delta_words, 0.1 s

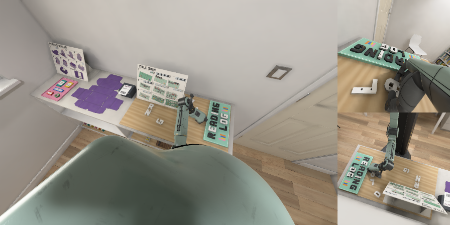R 248 828 453, 14 97 21, 84 0 -54, 19, tips 22 30 128, 23 84 130, 8 53 88, -13 49 78. Base. Head 41 58. Camera 843, 0 85 52, 100 0 0

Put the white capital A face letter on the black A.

R right 0 close 15t500506497i501492497m500500496r500500496 B500500500
